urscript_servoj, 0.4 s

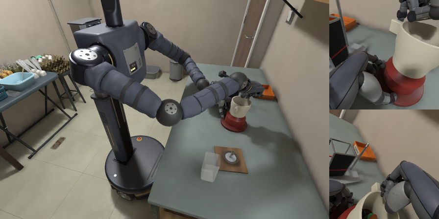R joints 68 3 -65 63 58 -43 1, 669 143 968, 21 26 -94, 59 74 33, 0, tips 21 44 80, 18 46 124, 6 44 75, -10 40 66, -22 39 60. L joints 41 42 -68 103 2 -56 129, 606 133 845, 45 -55 -70, -78 -62 -1, 47, tips 18 -4 124, 17 -88 126, 6 -43 71, -10 -41 63, -21 -40 57. Torso joints 695. Base. Camera 518 -604 1428, -29 71 -64, 93 37 -2
servoj([1.1809, 0.0584, -1.1342, 1.0997, 1.0172, -0.7487, 0.0153]) # right
rq_move(255) # right
set_thumb([0.021, 0.044, 0.080]) # right
set_index([0.018, 0.046, 0.124]) # right
set_middle([0.006, 0.044, 0.075]) # right
set_ring([-0.010, 0.040, 0.066]) # right
set_little([-0.022, 0.039, 0.060]) # right
servoj([0.7219, 0.7245, -1.1863, 1.8023, 0.0267, -0.9777, 2.2551]) # left
rq_move(131) # left
set_thumb([0.018, -0.004, 0.124]) # left
set_index([0.017, -0.088, 0.126]) # left
set_middle([0.006, -0.043, 0.071]) # left
set_ring([-0.010, -0.041, 0.063]) # left
set_little([-0.021, -0.040, 0.057]) # left
set_torso([0.695])
set_base([0.000, 0.000, 0.0000])

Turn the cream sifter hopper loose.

servoj([1.0760, 0.2111, -1.1482, 1.5329, 0.7850, -0.8775, 0.3195]) # right
set_thumb([0.021, 0.044, 0.081]) # right
set_index([0.017, 0.051, 0.125]) # right
servoj([0.7199, 0.7112, -1.1919, 1.7823, 0.0277, -0.9763, 2.2543]) # left
rq_move(134) # left
set_thumb([0.015, -0.005, 0.124]) # left
set_index([0.015, -0.088, 0.126]) # left
set_middle([0.006, -0.044, 0.073]) # left
set_ring([-0.010, -0.041, 0.065]) # left
set_little([-0.021, -0.040, 0.058]) # left
set_base([0.000, 0.000, 0.0004])
